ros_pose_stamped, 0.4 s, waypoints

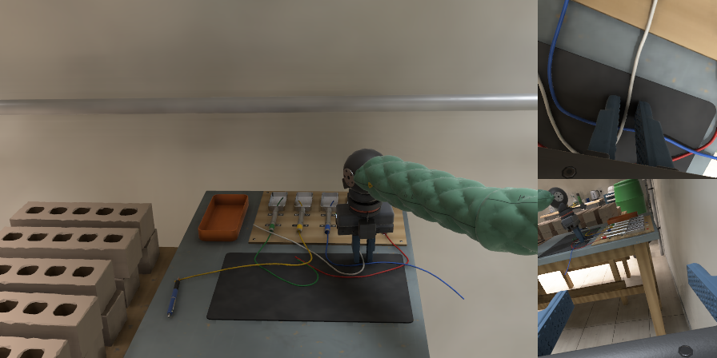R 474 -50 931, 56 83 -7, 83 -56 -3, 110. L 648 645 837, 14 -9 -99, -52 -86 0, 16. Camera -309 1452 1544, 79 -48 -39, -54 -84 -5
right_pose: {position: {x: 0.4741, y: -0.0503, z: 0.9305}, orientation: {x: -0.651, y: -0.336, z: -0.597, w: 0.328}}
right_gripper: {position: 0.1100}
left_pose: {position: {x: 0.6478, y: 0.6450, z: 0.8366}, orientation: {x: 0.960, y: -0.268, z: 0.082, w: 0.024}}
left_gripper: {position: 0.0161}

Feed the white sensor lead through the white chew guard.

right_pose: {position: {x: 0.4739, y: -0.0503, z: 0.9306}, orientation: {x: -0.651, y: -0.336, z: -0.597, w: 0.328}}
left_pose: {position: {x: 0.6471, y: 0.6446, z: 0.8365}, orientation: {x: 0.960, y: -0.268, z: 0.082, w: 0.023}}
left_gripper: {position: 0.0001}
